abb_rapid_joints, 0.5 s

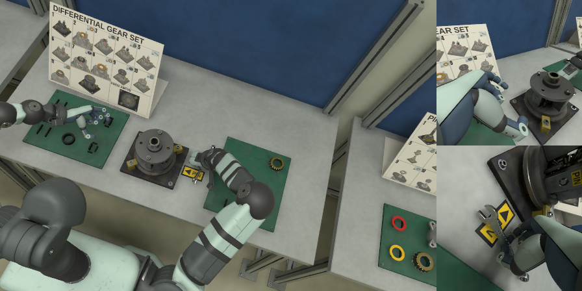R joints 124 26 26 102 12 -13 -103, 519 -166 869, 22 -27 -94, 12 96 -25, 0, tips 16 30 90, 16 46 92, 6 38 53, -9 37 47. L joints 132 76 52 123 28 -13 -26, 455 166 1044, -13 -73 -67, -98 18 0, 39, tips 12 -4 97, 13 -75 98, 6 -36 62, -8 -34 55. Torso joints 715. Base. Camera 33 -221 2039, 45 2 -89, 31 -94 13
T_ROB_R: MoveAbsJ [123.6,25.7,25.7,101.9,11.9,-12.7,-103.2], vmax, fine, tool0;
T_ROB_R: g_MoveTo 0.0;
T_ROB_R: Set_thumb [15.9,30.1,90.2];
T_ROB_R: Set_index [15.7,45.9,91.7];
T_ROB_R: Set_middle [5.8,37.9,53.1];
T_ROB_R: Set_ring [-8.5,36.7,47.0];
T_ROB_L: MoveAbsJ [131.8,75.5,51.6,123.4,27.7,-13.4,-25.6], vmax, fine, tool0;
T_ROB_L: g_MoveTo 38.8;
T_ROB_L: Set_thumb [12.3,-4.0,96.7];
T_ROB_L: Set_index [12.6,-74.9,97.7];
T_ROB_L: Set_middle [5.5,-36.1,62.1];
T_ROB_L: Set_ring [-8.3,-33.9,55.2];
Set_torso [714.9];
Set_base [0.0,0.0,0.0];

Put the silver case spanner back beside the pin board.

T_ROB_R: MoveAbsJ [122.6,27.9,26.5,100.2,10.5,-16.1,-101.4], vmax, fine, tool0;
T_ROB_R: g_MoveTo 20.6;
T_ROB_R: Set_thumb [13.7,14.9,91.3];
T_ROB_R: Set_index [14.0,63.0,91.5];
T_ROB_R: Set_middle [5.8,37.9,58.1];
T_ROB_R: Set_ring [-8.5,35.7,51.0];
T_ROB_L: g_MoveTo 39.2;
T_ROB_L: Set_thumb [13.1,-3.8,97.5];
T_ROB_L: Set_index [12.7,-74.5,97.6];
T_ROB_L: Set_middle [5.6,-36.1,62.2];
T_ROB_L: Set_ring [-8.3,-33.7,55.2];
Set_base [0.0,0.1,0.0];
